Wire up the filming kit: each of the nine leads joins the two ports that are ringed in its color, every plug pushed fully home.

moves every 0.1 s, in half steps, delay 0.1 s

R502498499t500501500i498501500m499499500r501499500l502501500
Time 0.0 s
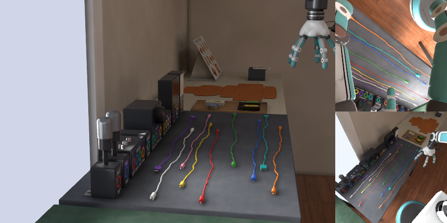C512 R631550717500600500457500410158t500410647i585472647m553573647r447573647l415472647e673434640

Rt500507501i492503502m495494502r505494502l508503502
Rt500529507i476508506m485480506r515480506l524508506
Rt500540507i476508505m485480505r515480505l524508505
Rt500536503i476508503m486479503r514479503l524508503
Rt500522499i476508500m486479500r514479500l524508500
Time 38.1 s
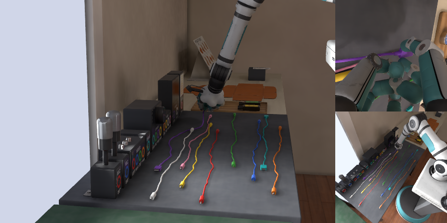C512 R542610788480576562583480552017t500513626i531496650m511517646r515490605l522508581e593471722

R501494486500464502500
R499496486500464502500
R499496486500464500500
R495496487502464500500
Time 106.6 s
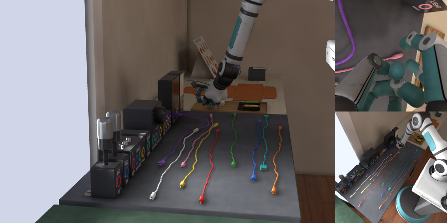C512 R543605793473570566580478556031t500515623i533489647m520528647r517488601l523508578e596469725

R505502515502536500500
R503502518502536500500
R503502518502538502500
R503504516502538502500
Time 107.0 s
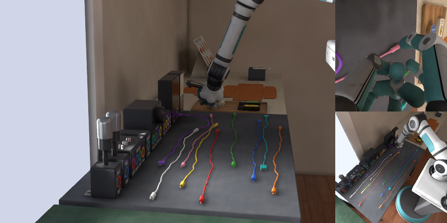C512 R544606797492569572592478532031t500515623i533489647m520528647r517488601l523508578e592474722

R503504516502534500500
R501502516502530500500
R502502512500524500500
R501500508500516500500
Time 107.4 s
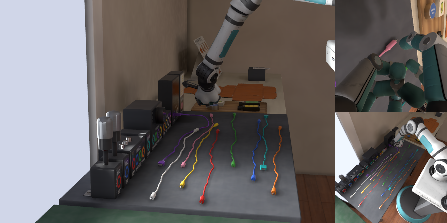C512 R545607801509568572597478508031t500515623i533489647m520528647r517488601l523508578e589481722

R503498504500508500500
R502498500
hold
hold
Rt500481520i495502500m496495500r492499512
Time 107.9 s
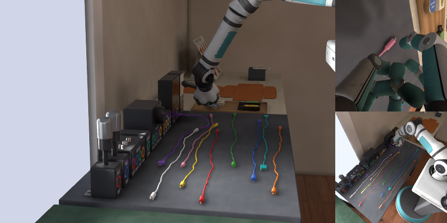C512 R545607801514568572597477503031t500515623i533489647m520528647r517488601l523508578e588483722

Rt500475517r492500513
Rt500475515i495502500m497496500r492500512
Rt500475509r496502509
Rr498502508
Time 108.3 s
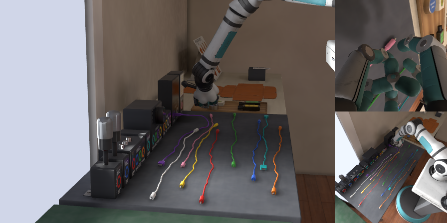C512 R545607801513568572597477503019t500491641i528491647m517523647r508488616l521507589e588483722

Rt500490503r499502507
Rr499502507
Rt500498501r499502507
Rr498502507
hold
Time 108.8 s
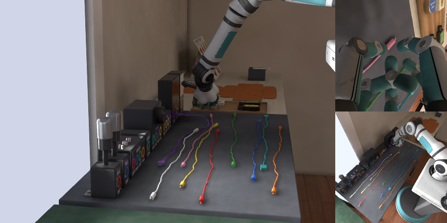C512 R545607801513568572597477503025t500476647i527491647m517523647r506492629l520506593e588483722

hold
Rt500519498r505493488
Rt500528488r507490485
Rt500534474r507491485
Rt500532466r504494487
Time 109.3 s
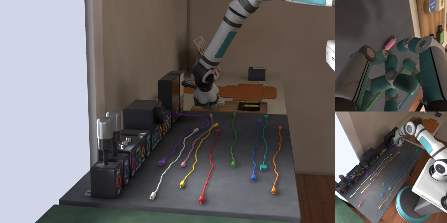C512 R545607801513568572597477503015t500499638i527491647m517523647r512488620l521506591e588483722

Rt500526469r501494489
Rt500523473r499494489
Rt500522469r499493488
Rr499493488
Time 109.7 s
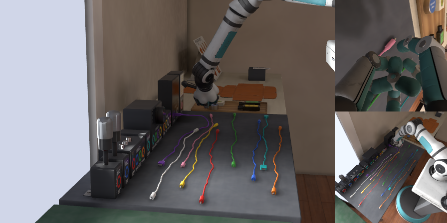C512 R545607801513568572597477503022t500510629i527491647m517523647r515489612l521507587e588483722

Rt500518474r498493487
Rr498493487
Rt500518474r499493487
Rt500518473r499493486
R502500502t500517472r499492486
R508510511500494500500t500517471r498492485
R514522522500486500500
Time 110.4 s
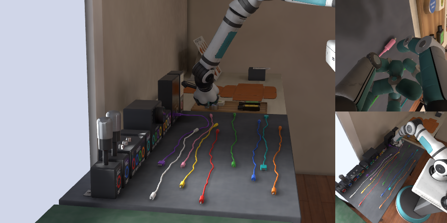C512 R545608802512568572597477505022t500511628i527491647m517523647r514490608l521508584e588484723

R520534531498482500500t500517474r498493485
R523538534498480500500t500517475
R519538525498484502500
R513536514498488502500t500516474
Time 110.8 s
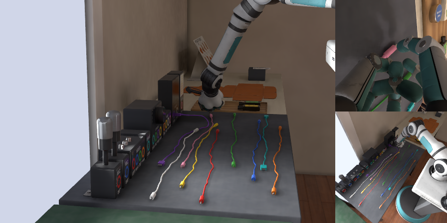C512 R549616809504569572596477517022t500512627i527491647m517523647r514490607l521508583e591487727

R505530507500494500500
R502526502t500516473
R500512498
R502502498t500516475
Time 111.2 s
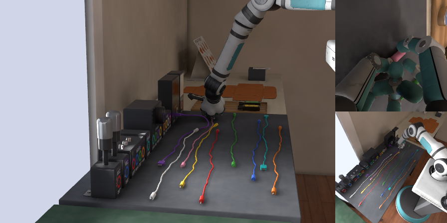C512 R549622810501570572595477520023t500512626i527491647m517523647r514490606l522508582e592493730

Rt500516476
hold
Rt500516475i491503501m494492500
Rt500516474i490503501m494492501
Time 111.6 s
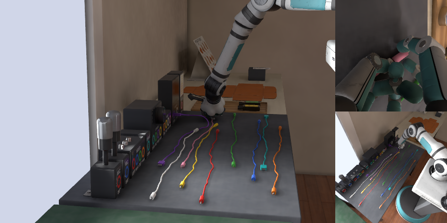C512 R549622810501570572595478520022t500512627i526492647m516522647r514491606l522508582e592493730

Rt500516473i490503500m494492500
Ri492503499m494492499
Rt500515476i489504497m493489498
Ri486506495m493489497
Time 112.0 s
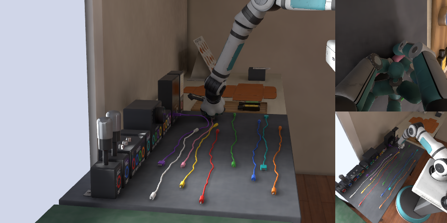C512 R549622810501569572595478520017t500513626i518493649m511516649r514490605l522508582e592493730

Ri485507493m493486494
Rt500515475i484510491m492482490
Rt500515474i484511489m495482490
Ri487513490m498482491
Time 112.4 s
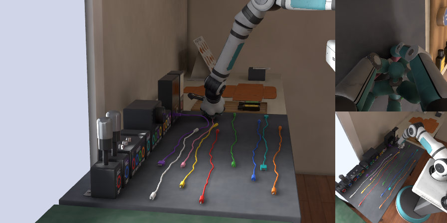C512 R549621810501569572595478520014t500513626i513493648m507514649r514490605l522508582e592493730

hold
R503506495
hold
R503502495
R503488493
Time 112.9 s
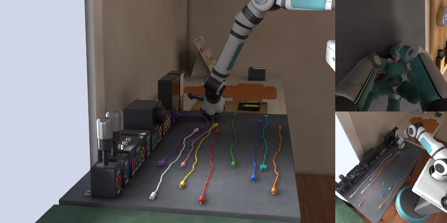C512 R549621810501569572595478520014t500513626i513493647m507514648r514490605l522508581e592493730

R502470491498498500500
R502454491500494500500
R502452491500488500500
R502464500498478500500
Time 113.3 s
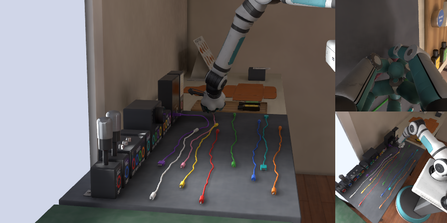C512 R549615809499569572595478523013t500513626i510492646m504513647r514490605l522508581e592487729

R501478508498468500500
R502486512498466500500
R504490511498464500500
R503490514498464500500
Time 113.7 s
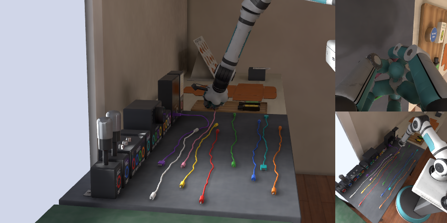C512 R549610811480570568585478548013t500513626i510492646m504513647r514490605l522508581e598478733

R501492514498464498500
R499492514498464498500
R499492514500464500500
R497492515500466500500
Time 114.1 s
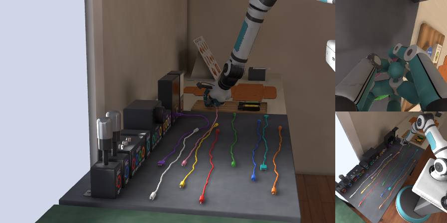C512 R548609814464571560570478569013t500513626i510492646m504513647r515490605l522508581e604476738

R495494515498468500500
R495496515498470500500
R494496513500470500500
R492494512500470498500
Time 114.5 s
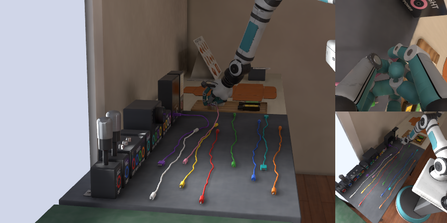C512 R546609817453572551555479581014t500513626i510492646m504513647r515490605l522508581e608477741

R492496512500472498500
R492498514500472500500
R490498514498472500500
R488496514498470500500
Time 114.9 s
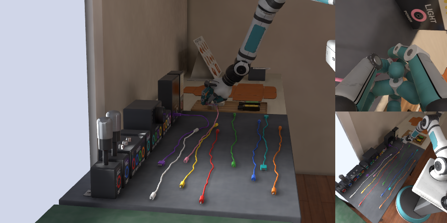C512 R544608820443573538534479592014t500513626i510492646m504513647r515490604l522508581e613481746

R487498515500468498500
R485500517500466498500
R483500517500466498500
R481502518500466498500
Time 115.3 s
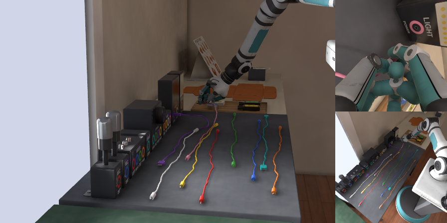C512 R540609824436574523511479597014t500513625i510492646m504513647r515490604l522508581e616489749

R477506517500468498500
R472516513500480500500
R471520510500490500500
R482512501
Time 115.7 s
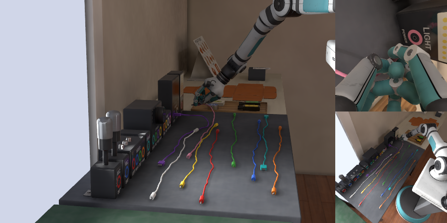C512 R534612827434575512495480598014t500513626i510492646m504513647r515490604l522508581e615502750

hold
R502496498
hold
R504498497
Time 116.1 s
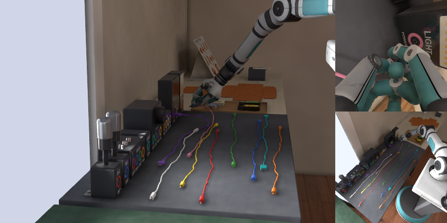C512 R533613827434574512494480598014t500513625i510492646m504513647r515490604l522508580e615504750

R517504495
R529510492502500502500
R527522493501500504500
R519532494
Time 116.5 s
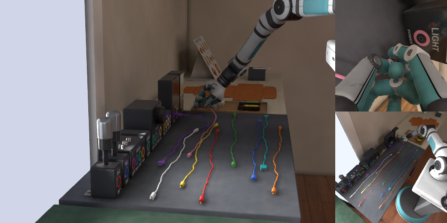C512 R537615826434574512494479598014t500513625i510492646m504513647r515490604l522508580e616502751

R511534496
R504524497
R502512498
Rt500515476i505505501m506498499
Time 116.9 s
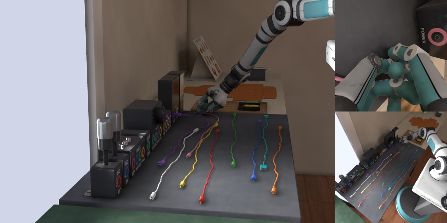C512 R538621826433573512495479598014t500513625i510492646m504513647r515490604l522508580e617508751

Ri509508502m509497499
Ri512511502m512495498
Rt500515475i508513500m510490496
Ri512503499m511504499
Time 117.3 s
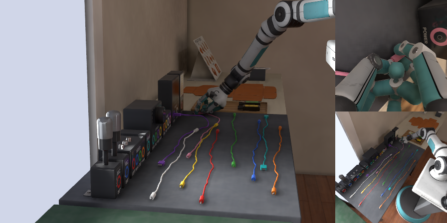C512 R538622826433573512495479598020t500514625i523495650m514516648r515490604l522508580e617509751

Ri510499499m508507499
Rt500514477i509494499m503510499
Ri502490498m497511500
Ri496495499m496503500
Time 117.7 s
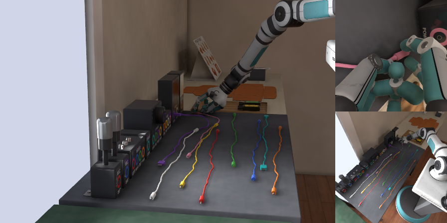C512 R538622826433573512495479598026t500514625i532492648m520524647r515490604l522508580e617508751

Rt500514476i495500499m497498500
Rt500514475m499495500
hold
Ri499501500
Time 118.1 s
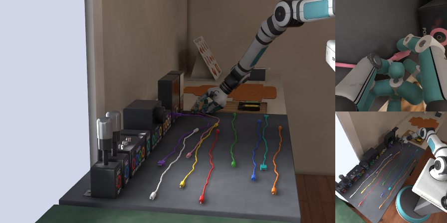C512 R538622826433573512495479598025t500513626i528490647m517524647r515490604l522508580e617508751

hold
hold
R500478498t500514477
R502458498502504500500
R505446493502514500500t500514476
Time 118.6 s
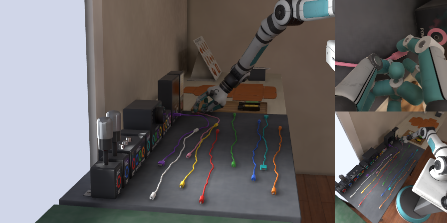C512 R538618826433573513496479598024t500514625i527491647m516523647r515489603l522508580e617504751

R512448486500524500500t500514475
R515456483500528498500
R515466485500528498500
R512476488500524498500t500514477
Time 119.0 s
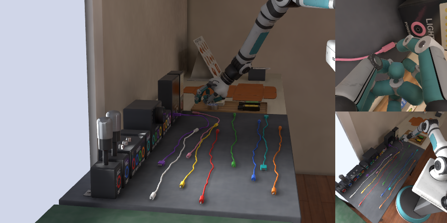C512 R541609824437574524512479597025t500514624i527491647m516523647r515489603l522508580e616490750

R510484490498518498500
R507490493
R504494497500502500500t500514476
R502498498t500514475
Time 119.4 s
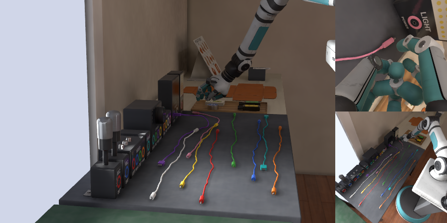C512 R542607823440574530522480595025t500514625i527491647m516523647r515489603l522508580e615483747

hold
Rt500502501i498501500m499498500r495496508
Rt500479515r493499511
Rt500482510r493500511
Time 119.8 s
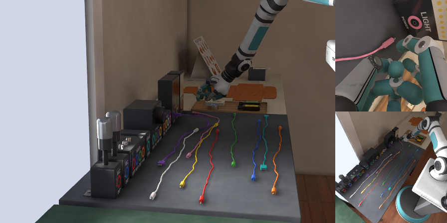C512 R542607823440574530522480595020t500508631i526491647m516522647r513488610l522507584e615483747

Rt500482507r494502511
Rt500483505r498502508
Rr499502507
Rr499502507
